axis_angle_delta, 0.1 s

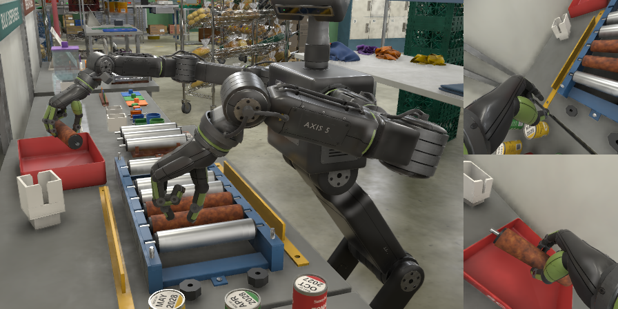R 668 -282 1068, 12 4 -99, 95 29 13, 38, tips 15 20 124, 24 73 125, 7 72 125, -10 42 56, -22 41 51. L 483 442 1115, 0 0 -100, -87 49 0, 10, tips 15 -29 124, 15 -64 125, 6 -44 74, -10 -41 66, -22 -39 60. Base. Camera 623 1147 1457, -29 -90 -32, -95 31 0

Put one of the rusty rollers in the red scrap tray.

right position: 5.0 -1.3 -0.8; rotation: -0.04 -0.10 -0.99 9.0; gripper: 2.3; thumb: 0.2 2.1 -0.5; index: -0.1 -1.0 -0.2; middle: 0.0 -1.2 -0.3; ring: -0.1 0.0 0.1; little: 0.1 -0.1 0.1
left position: 0.0 0.0 0.0; rotation: -0.89 0.38 -0.23 0.1; gripper: 1.0; thumb: 0.0 0.0 0.0; index: 0.0 0.0 0.0; middle: 0.0 0.0 0.0; ring: 0.0 0.0 -0.1; little: 0.0 0.0 0.0
base: 0.0 0.0 0.0
